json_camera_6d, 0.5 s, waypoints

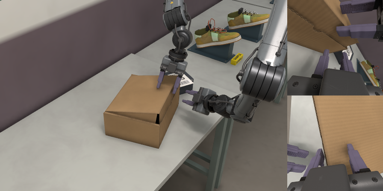R 95 -33 1332, -26 89 37, -93 -34 16, 57. L 182 7 1334, -53 -15 84, 35 -94 5, 30. Base. Camera 930, 0 -81 -59
{"right": {"position": [0.095, -0.033, 1.332], "rotation": [-0.271, 0.297, -0.916, -0.926, -0.340, 0.163], "gripper": 0.057}, "left": {"position": [0.182, 0.007, 1.334], "rotation": [-0.776, -0.316, -0.546, 0.349, -0.936, 0.047], "gripper": 0.030}, "base": [0.000, 0.000, 0.000]}

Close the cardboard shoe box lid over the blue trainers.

{"right": {"position": [0.097, -0.011, 1.348], "rotation": [-0.343, 0.278, -0.897, -0.938, -0.142, 0.315], "gripper": 0.057}, "left": {"position": [0.208, -0.012, 1.422], "rotation": [-0.891, 0.034, -0.453, 0.136, -0.932, -0.337], "gripper": 0.030}, "base": [0.000, 0.000, 0.000]}
